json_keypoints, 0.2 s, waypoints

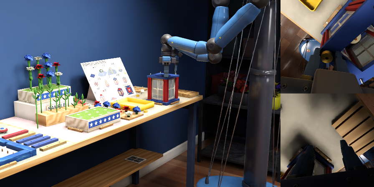R 323 -462 1008, 4 -4 -100, -100 -5 -4, 55. L 448 -210 1037, 0 0 -100, -37 -93 0, 31. Base. Camera 1296 2062 1425, -28 -94 -21, -96 28 0
{"right": {"points": [317.6, -456.6, 1127.9, 360.4, -459.9, 1009.6, 285.2, -463.8, 1006.5]}, "left": {"points": [447.8, -210.6, 1157.3, 438.4, -234.0, 1037.1, 457.4, -186.1, 1037.4]}, "base": [0.0, 0.0, 0.000]}

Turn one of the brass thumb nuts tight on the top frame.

{"right": {"points": [317.6, -456.3, 1127.9, 360.4, -459.8, 1009.6, 285.2, -463.7, 1006.6]}, "left": {"points": [448.3, -210.7, 1157.9, 451.2, -235.7, 1037.8, 445.0, -184.6, 1038.1]}}
